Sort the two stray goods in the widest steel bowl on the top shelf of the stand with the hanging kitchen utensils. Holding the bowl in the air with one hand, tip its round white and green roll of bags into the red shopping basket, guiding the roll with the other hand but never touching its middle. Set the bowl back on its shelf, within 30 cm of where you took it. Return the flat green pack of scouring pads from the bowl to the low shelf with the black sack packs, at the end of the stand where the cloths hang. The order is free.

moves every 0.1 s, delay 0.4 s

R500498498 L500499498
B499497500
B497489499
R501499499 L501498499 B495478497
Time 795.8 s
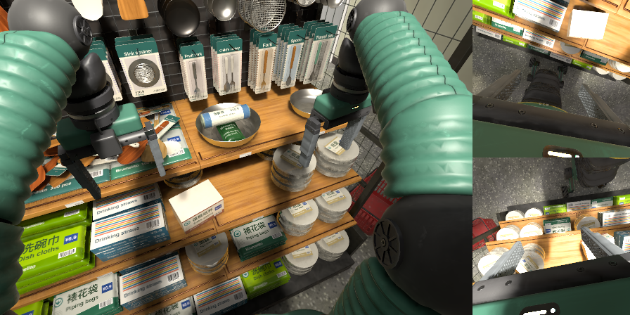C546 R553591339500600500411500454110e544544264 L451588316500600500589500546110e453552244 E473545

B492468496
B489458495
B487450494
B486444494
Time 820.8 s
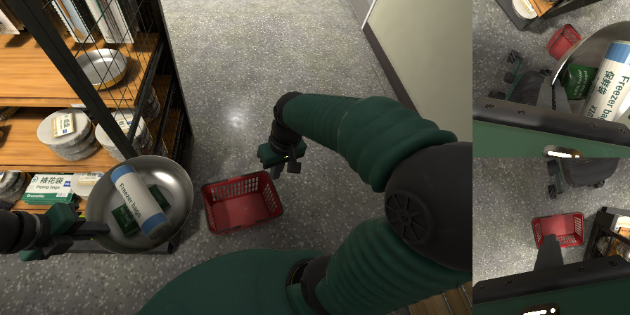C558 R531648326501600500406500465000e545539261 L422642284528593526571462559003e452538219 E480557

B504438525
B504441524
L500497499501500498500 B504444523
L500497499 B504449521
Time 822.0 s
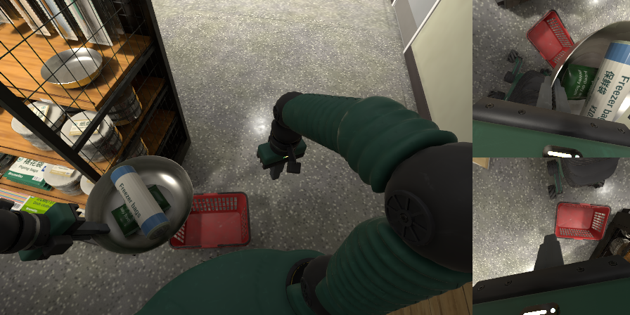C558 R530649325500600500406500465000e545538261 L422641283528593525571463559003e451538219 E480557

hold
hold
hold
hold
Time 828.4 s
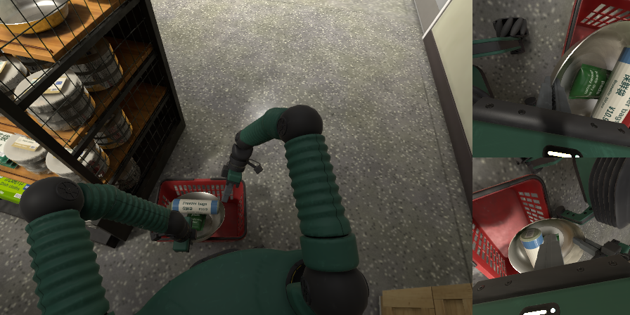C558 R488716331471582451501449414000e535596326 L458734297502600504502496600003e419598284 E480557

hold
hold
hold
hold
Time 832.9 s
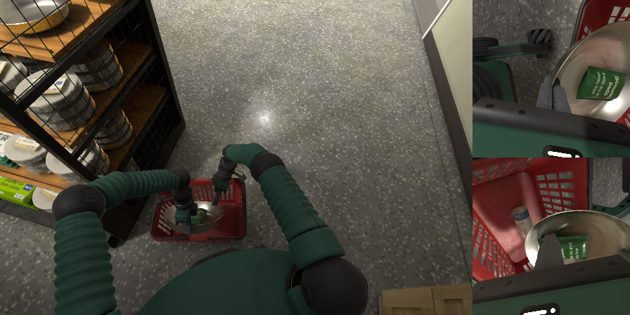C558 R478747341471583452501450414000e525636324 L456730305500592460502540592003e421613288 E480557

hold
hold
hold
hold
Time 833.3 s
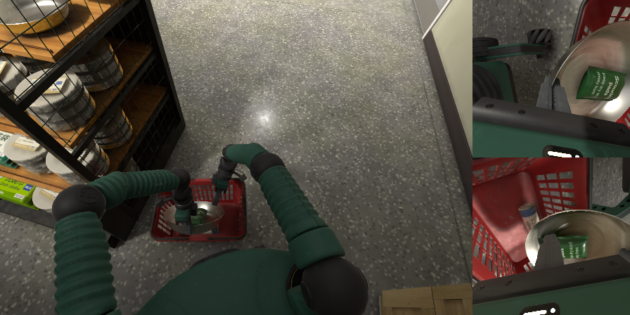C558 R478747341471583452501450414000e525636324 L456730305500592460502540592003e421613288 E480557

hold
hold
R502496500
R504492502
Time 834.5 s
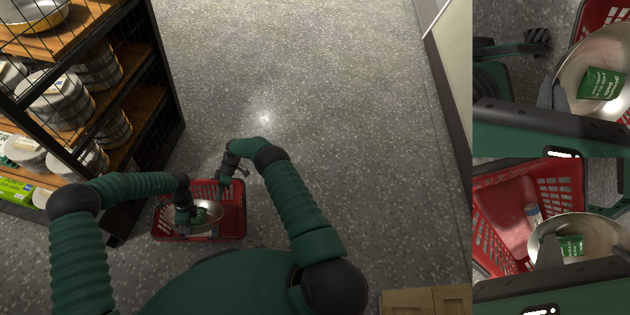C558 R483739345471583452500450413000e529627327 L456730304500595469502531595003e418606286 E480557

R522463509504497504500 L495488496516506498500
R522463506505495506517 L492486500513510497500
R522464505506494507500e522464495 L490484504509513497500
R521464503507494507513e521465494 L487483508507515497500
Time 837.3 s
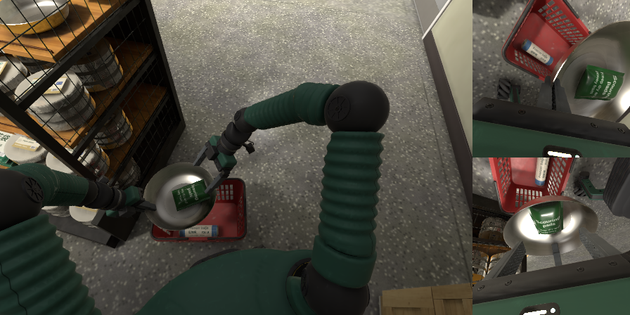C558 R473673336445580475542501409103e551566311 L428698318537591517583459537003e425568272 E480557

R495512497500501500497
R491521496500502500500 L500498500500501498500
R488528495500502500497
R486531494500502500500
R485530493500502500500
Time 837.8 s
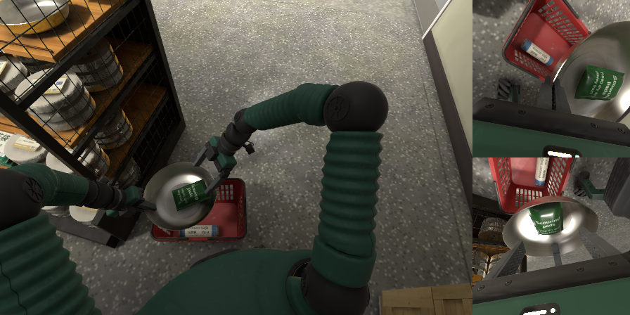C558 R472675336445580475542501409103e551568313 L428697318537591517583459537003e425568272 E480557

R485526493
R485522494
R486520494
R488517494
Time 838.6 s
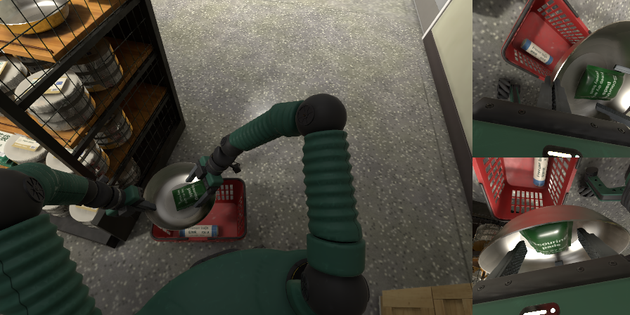C558 R461697331445580476539500408097e543583322 L428697318538591516583459537003e425569272 E480557

hold
R500498499500501500460
R501498499500501500460
R501498500500500500461
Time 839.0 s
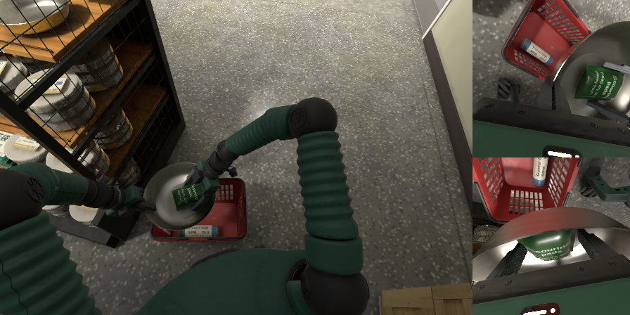C558 R459700330445580476539500408097e542586323 L428697318538591516583459537003e425569272 E480557

hold
hold
hold
hold
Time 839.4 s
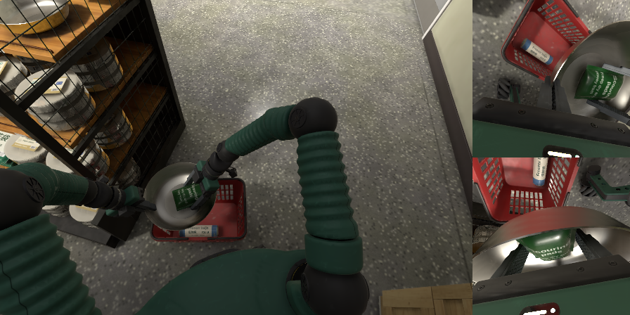C558 R459700330444580477538500408073e542585323 L428697318538591516583459537003e425569272 E480557

hold
hold
hold
R500494499 L500498499501499500500
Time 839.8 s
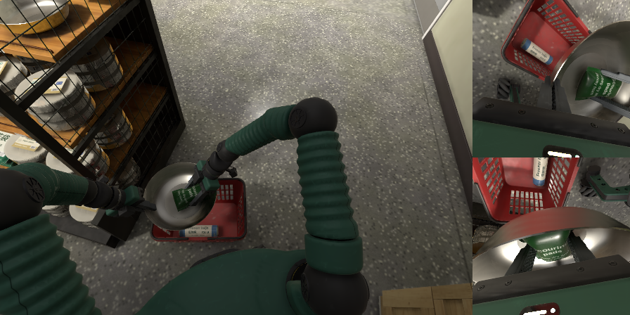C558 R459700330444580477538500408057e542585323 L428697318538591516583459537003e425569272 E480557

R500488499
R500477499
R500468499e500476487 L500498500
R500460499e500471483 L500498500501500500500
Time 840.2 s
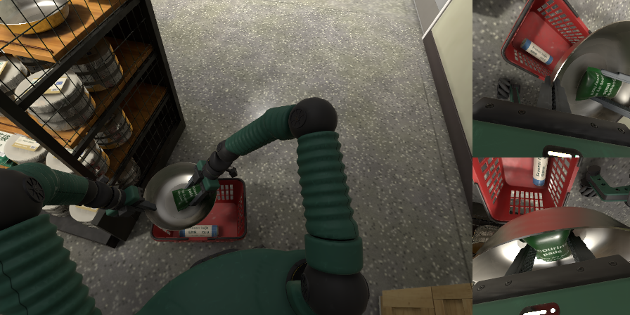C558 R459700330445580477538500408057e542585323 L428697318538591516583459537003e425569272 E480557

R502456499e502469481
R509455499500501500500
R517459498500502501500
R532473497500504501500
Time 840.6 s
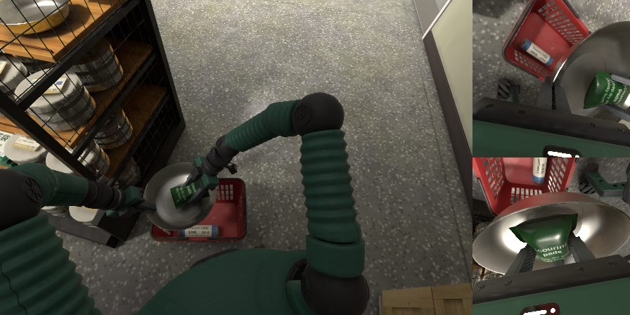C558 R459692330444580477538500408057e542578320 L428697317537591516583459537003e425568272 E480557

R546488496500506500500
R553496495499507500500
R554499495499508500500
R555500495500508500500 L500494498501499499500
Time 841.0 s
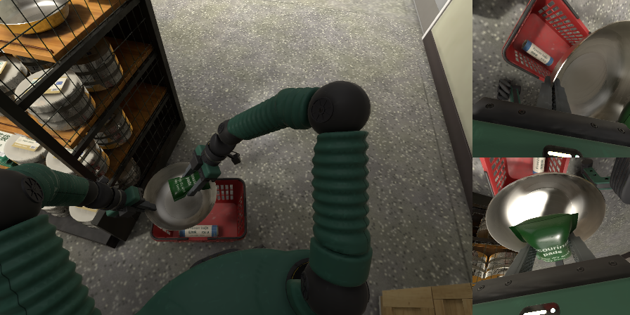C558 R463674330444580478537501407057e546565311 L428698318537591517584460537003e425568272 E480557

R555499495500508500500 L500489496
R554499494499507500500e525492478 L499480492500498499500
R552499494499507500500e521493478 L498471489500497499500
R546499496500507500500e518495481 L498461485501497499500
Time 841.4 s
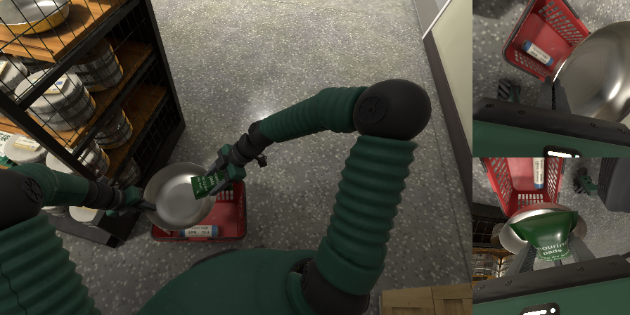C558 R486671328442580486525501403057e564557300 L428697318537591517584460537003e425568271 E480557

R538499496500505500500e514497485 L497454481501496499500
R526499497500503500500 L497451480500496499500
R514499498500502500500 L497450480500496499500
R506499499 L497450480500495499500
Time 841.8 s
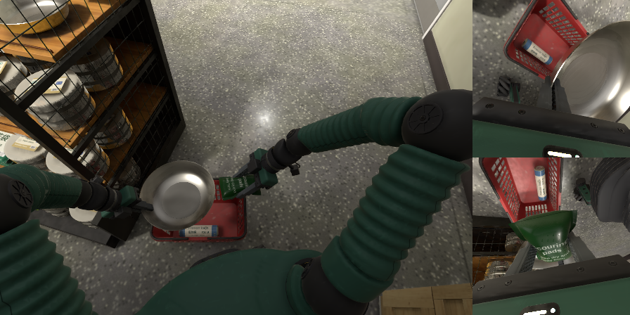C558 R508671326440580492514500401057e574554290 L427688314536591519582459540003e428559264 E480557

L497450480500495499500
R500499499500500499500 L497450480500496499500
L497449480500496499500
L496449480500495498500
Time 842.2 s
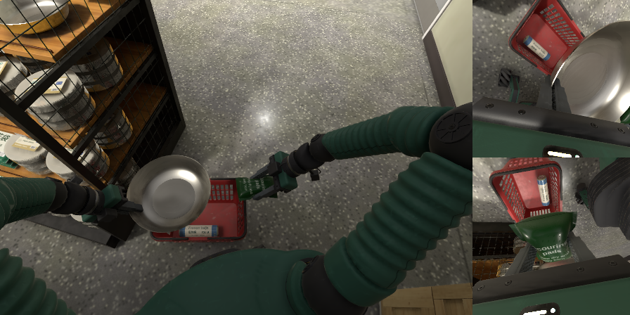C558 R517671326439579495509501400057e577553287 L426671307535591521580459544003e434549252 E480557

L496450480500495499500
R500498500 L496450480500495499500
L497451481501496499500
L497458483501496499500
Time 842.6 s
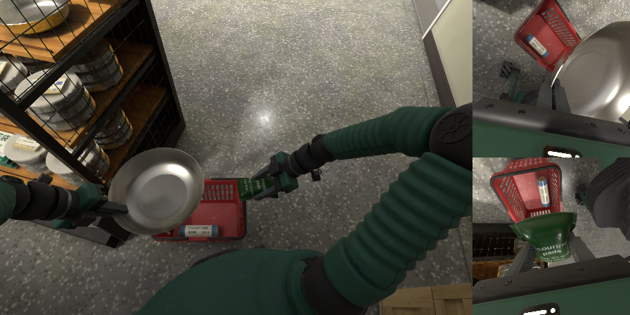C558 R518672326440580495509500400057e576553287 L425647298533591524576459550003e445540231 E480557

L497466486500497499500
L498477491500498499500
L499486495
L500493498
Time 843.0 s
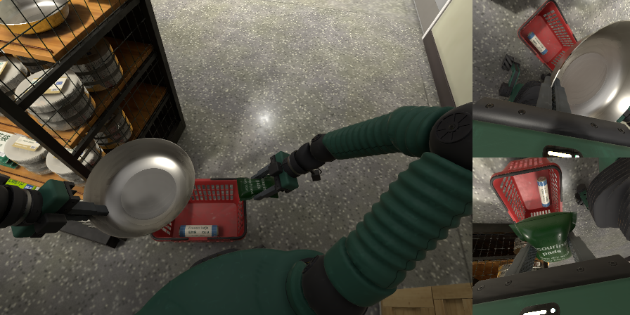C558 R518671326440580495509500400057e576553287 L423629291532591526573459554003e451538219 E480557

L500496499
hold
hold
hold
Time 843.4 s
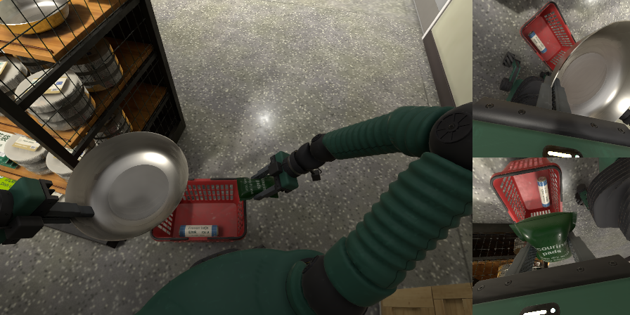C558 R518671326440580495509500400057e576553287 L423619286531591527571459557003e454538214 E480557

hold
L500498498
hold
hold
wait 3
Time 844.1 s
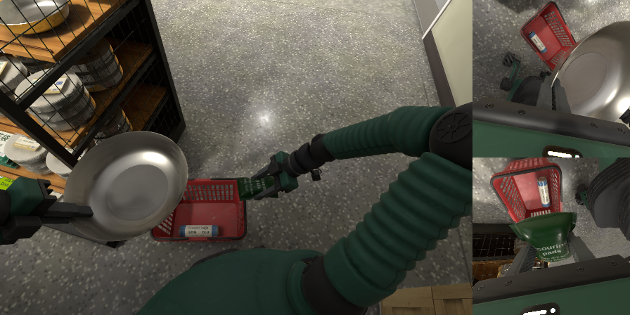C558 R518671326440580495509500400057e576553287 L423619286531591527571459557003e454538213 E480557

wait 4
R500494499e500495501 L500494499e499495499
R500486499e500488501 L500486499e499488499
R501479499e500481500 L500478499e500481499
R501473499e498477498 L500473499e501479499
R500472500e497475497 L500472499e501479499
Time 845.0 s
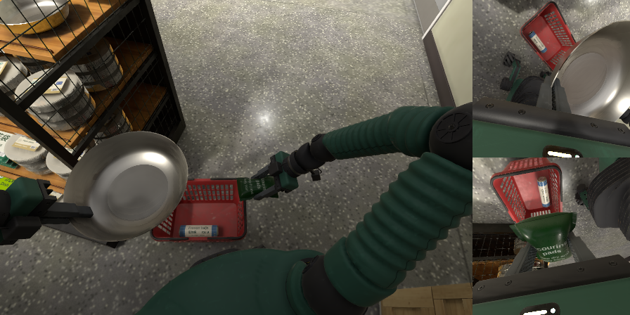C558 R518671326440580495509500400057e576553287 L423619286531591527571459557003e454538213 E480557

R499475499e499478499 L500475499e500479500
R499477499e500479501 L500476499e500479500
R500477499e500479501 L500477499e500479500
R500478499e500480501 L500477499e500479500
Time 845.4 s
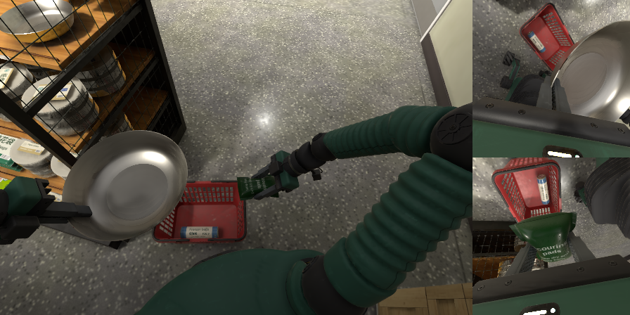C558 R518670326440580495509500400057e576554287 L423618286531591527571459557003e454539213 E480557

R500479499e501480501 L500478499e500479500
R500479499e501481502 L500479499e500479500
R500483499e503483505 L500483499e499479501
R500490500e504490505 L500490499e499485501
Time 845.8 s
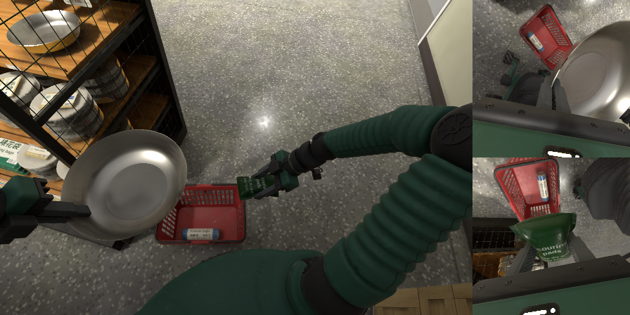C558 R518670326440580495509500400057e575552286 L423617286531591527571459557003e454538213 E480557

Re502497503
hold
hold
hold
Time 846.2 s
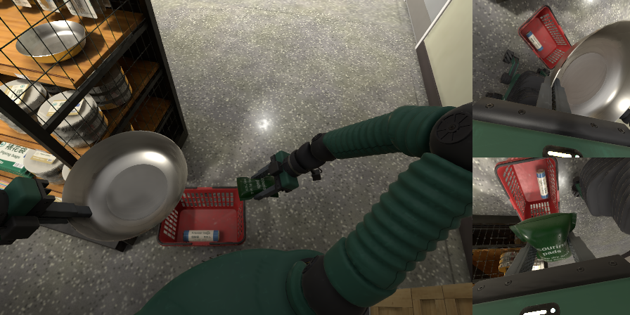C558 R518672326440580495509500400057e576553288 L422619286531591527571459557003e454538213 E480557

hold
hold
B500501500
B499506499
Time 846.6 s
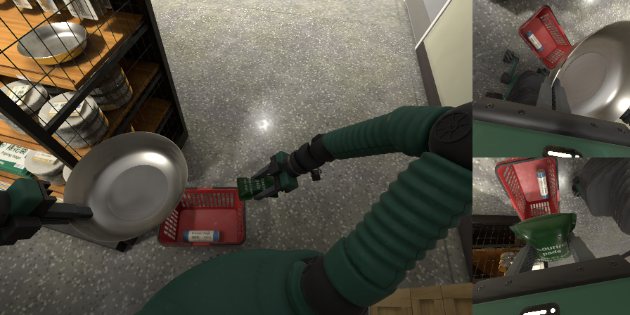C558 R518672326440580495509500400057e576553288 L422619286531591527571459557003e454538213 E480557

B499514496
B498522494
B497529492
B497536491
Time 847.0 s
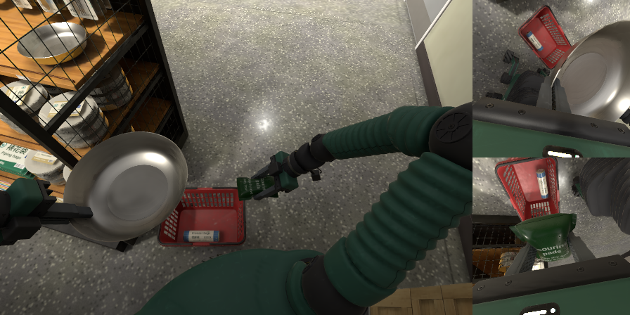C558 R518672326440580495509500400057e576553287 L422619286531591527571459557003e454538213 E480557

B497543489
L499498499 B496549487
B495554486
B495559485
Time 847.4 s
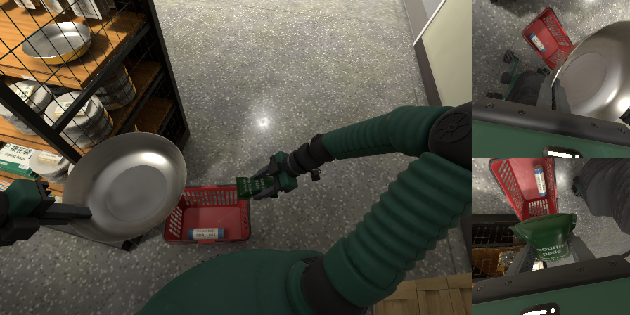C558 R517672326440580495509500400057e575553287 L421619286531591527571459557003e452538213 E480557

B495563483
B495566483
B494568483
B494569482
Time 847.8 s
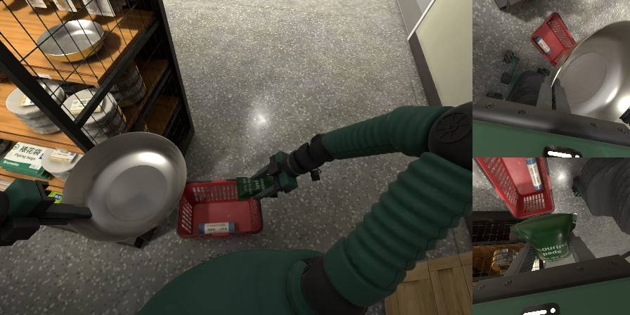C558 R517672326440580495509500400057e578553289 L422619286531591527571459557003e456538214 E480557

B495569481
B495568482
B495567483
B495565483
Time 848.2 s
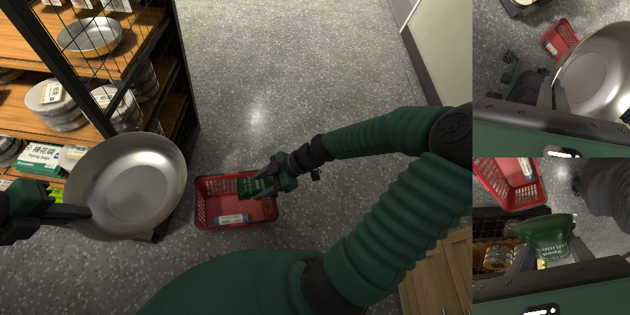C558 R517671326440580495509500400057e576553287 L422619286531591527571459557003e453538213 E480557

B495562484
B495557485
B496552486
B496546488
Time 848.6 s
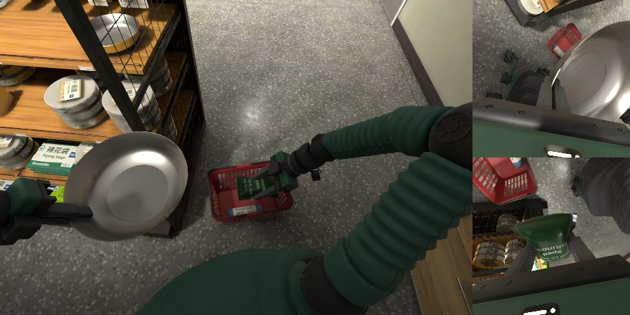C558 R518671326440580495509500400057e576553288 L423619286531591527571459557003e454538213 E480557

B496540489
B497534491
B498527493
R502499500 B498519495
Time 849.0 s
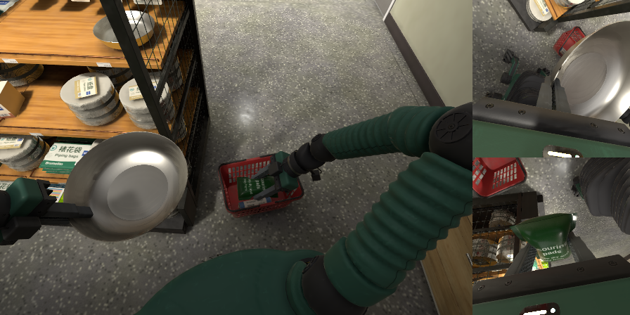C558 R518671326440580495509501400057e577553288 L423619286531591527571459557003e455538213 E480557

B499511497
hold
B502504499
B504509497
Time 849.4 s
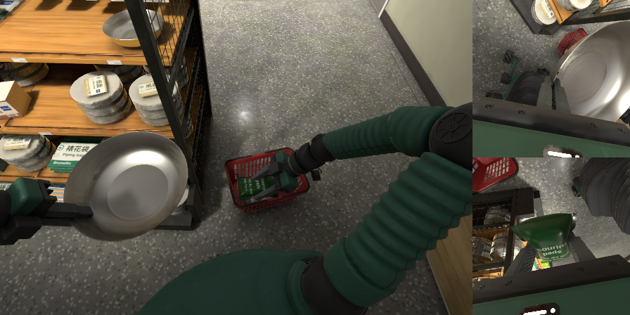C558 R519671326440580495509501400057e579553289 L423619286531591527571459557003e456538214 E480557

B506516494
B508523492
B511529491
B513534489
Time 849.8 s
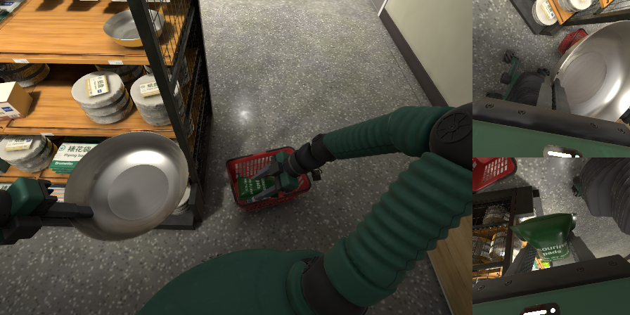C558 R517672326440580495509500400057e575553287 L422619286531591527572459557003e452538213 E480557

B515538487
B517543485
B520547484
B521551482
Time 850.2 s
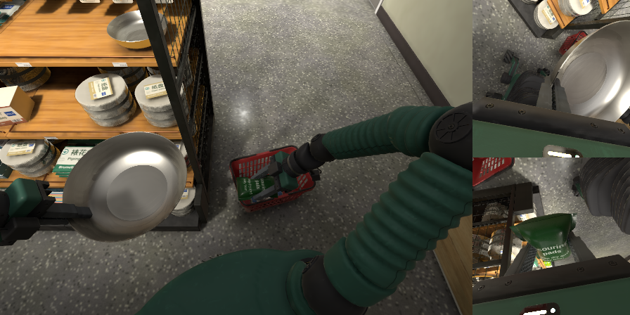C558 R517671326440580495509500400057e575553287 L422619286531591527571459557003e453538213 E480557

B522555481
B524559480
B525561479
B526563478
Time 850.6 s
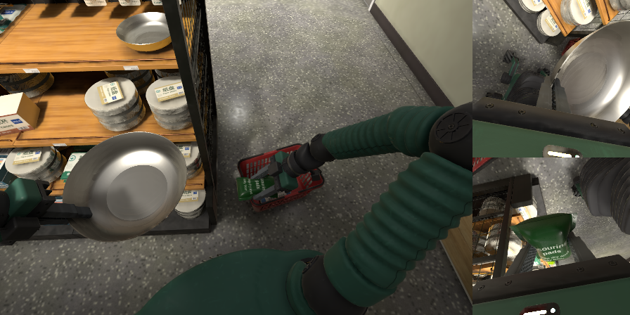C558 R517671326440580495509500400057e575553287 L422619286531591527571459557003e453538213 E480557

B526565478
B527566478
B527566477
B527566477
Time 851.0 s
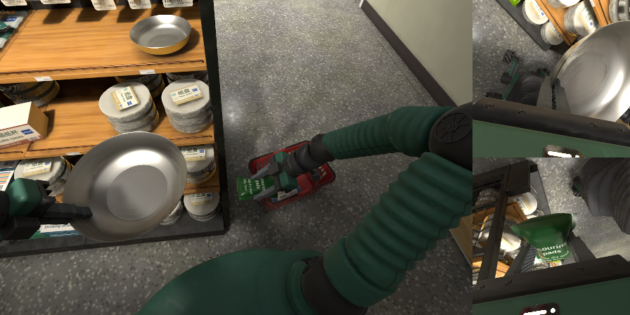C558 R518671326440580495509500400057e576553287 L422619286531591527571459557003e453538213 E480557

B526565478
B526564478
B525562479
B524560480
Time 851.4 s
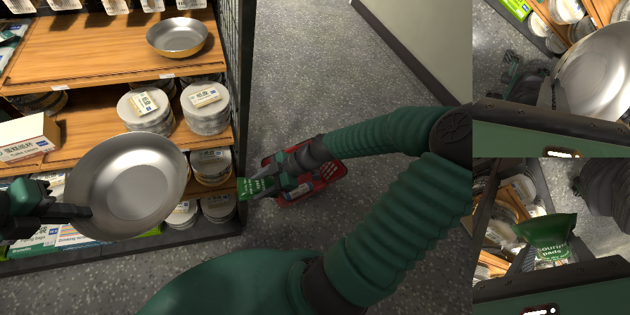C558 R518671326440580495509500400057e576553287 L422619286531591527571459557003e454538213 E480557

B523557480
B522553481
B520549483
B518545485
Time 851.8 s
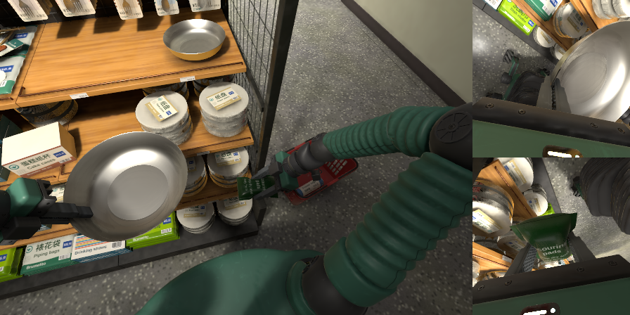C558 R518671326440580495509500400057e577553287 L423619286531591527571459557003e454538213 E480557

B516541486
B514536488
B512530490
B510524492
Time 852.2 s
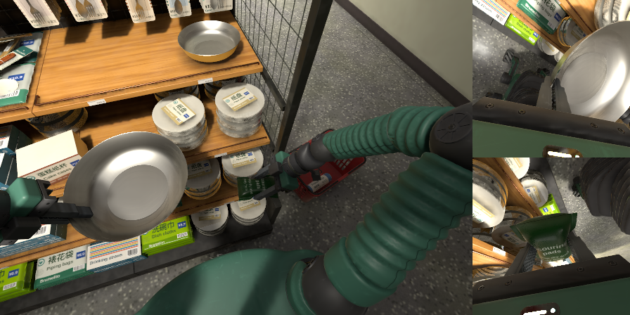C558 R518671326440580495509500400057e579553288 L423619286531591527571459557003e457538213 E480557

B507519493
B505513495
B503506498
hold
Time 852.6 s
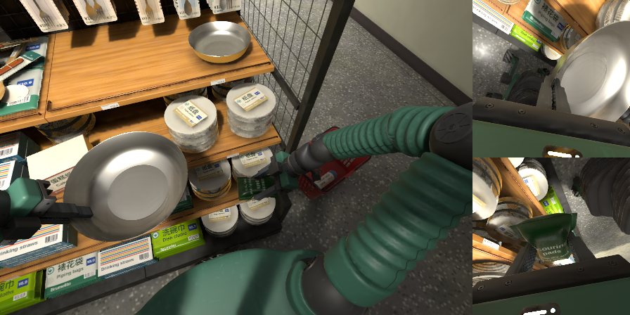C558 R519671326440580495509500400057e579553288 L423619286532591527571459557003e457538213 E480557

hold
hold
hold
hold
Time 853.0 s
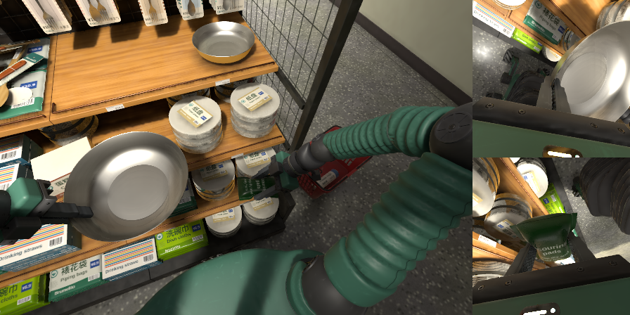C558 R519671326440580495509500400057e578553288 L423619286531591527571459557003e455538213 E480557

hold
E508498
E530493
E562485
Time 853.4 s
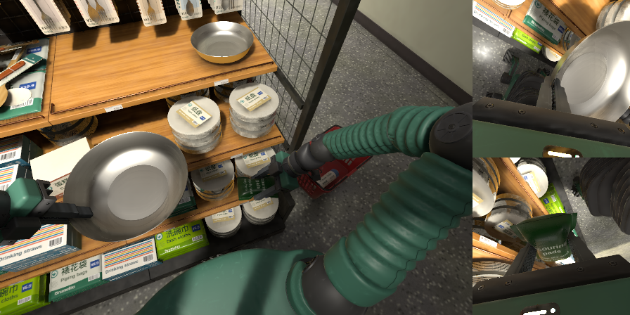C558 R518671326440580495509500400057e576553287 L423619286531591527571459557003e454538213 E480557

E595478
E621472
E633469
E631470
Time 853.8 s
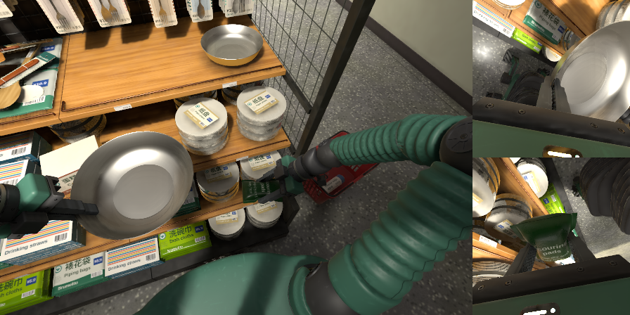C557 R529672323440580502498500400057e582554279 L429620294534591523577459549003e452539218 E486556

E614474
E584481
hold
hold
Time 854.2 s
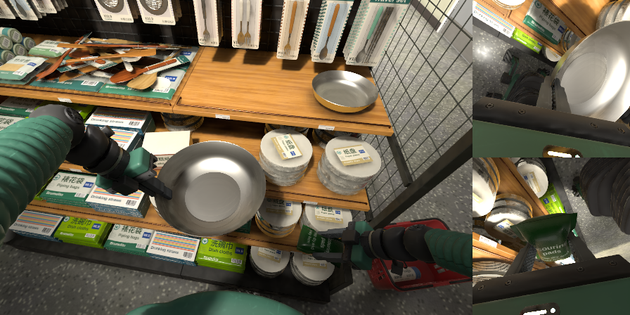C549 R574675294449580533446500416057e597557228 L474623321541591502591459502003e455542244 E518549

hold
hold
hold
hold
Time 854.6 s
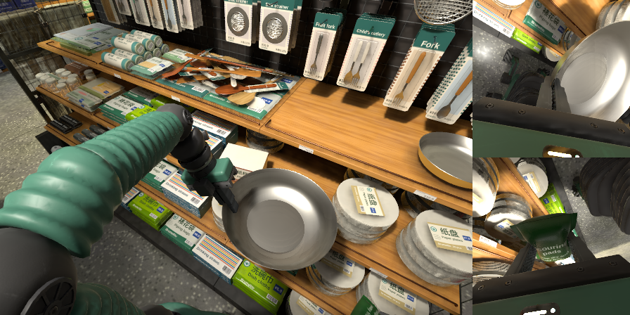C546 R590677271460580545425500434057e594558201 L502624324540591491588459476003e462543256 E534545

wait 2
L502497502500498499500
L505496507500495499500
L510494514500491499500
L516492521500487499500
L520491525500484499500
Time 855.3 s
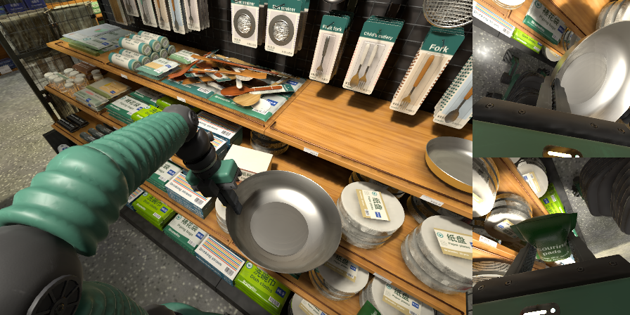C545 R591677270461580546424500435057e594558200 L503624324540591490588459475003e462543256 E534545

L521490527500482498500
L521490529500481498500
L521490529500482498500
L522490529500482498500
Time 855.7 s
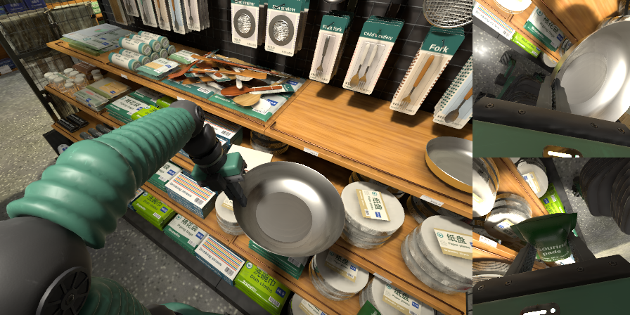C545 R591677270461580546424500435057e594558200 L509623331540591497591459490003e464543260 E534545

L522489529500482499500
L521489529500481499500
L521490529501481498500
L522490530501482498500
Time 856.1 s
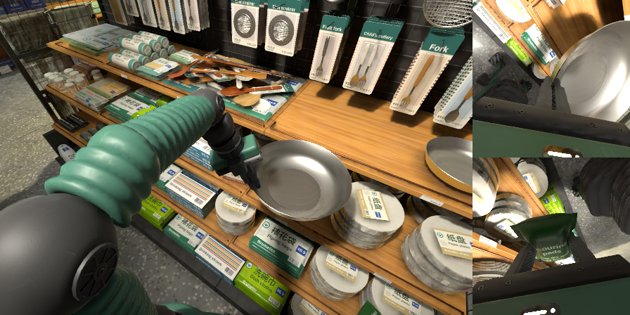C545 R591677269461580546424500435057e594558200 L518619344540591508590459515003e468543266 E534545

L524490531501482498500
L526492534501482499500
L529494535501483499500
L531496536501485498500
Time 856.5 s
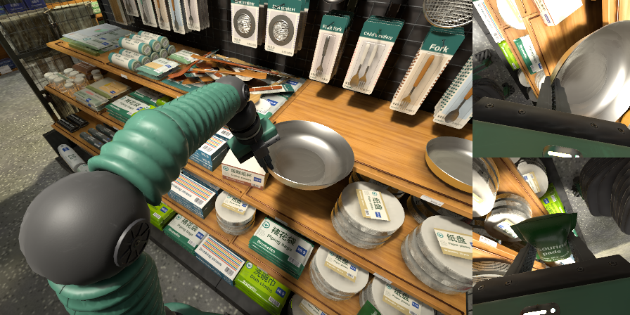C545 R591677269461580546424500435057e594558199 L526616355537591517583459537003e472544271 E534545

L531498536501486498500
L530501535501489498500
L531503533502491499500
L529504532502492499500
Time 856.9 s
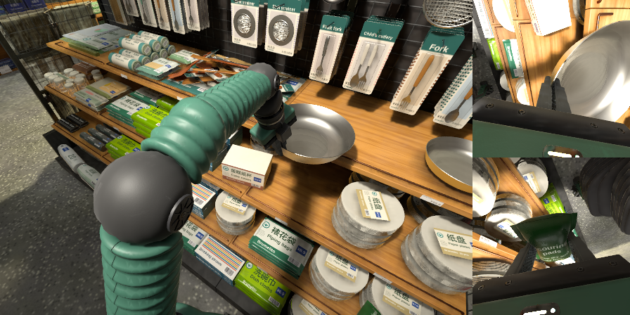C545 R591677269461580546424500435057e594558199 L537614369530592526570460559003e481548281 E534545

L527505529502493499500
L519508522
L511511513502498499500
R499498499 L505510507
